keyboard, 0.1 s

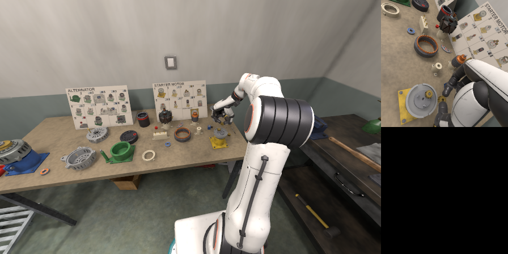R 204 521 631, 16 98 -9, -79 19 58, 6, tips 24 45 155, 26 81 157, 9 64 89, -14 61 80, -32 60 72. Base. Camera 655, 0 66 75, 100 0 0

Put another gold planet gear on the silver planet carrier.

> a5 r1 s16 q2 x6
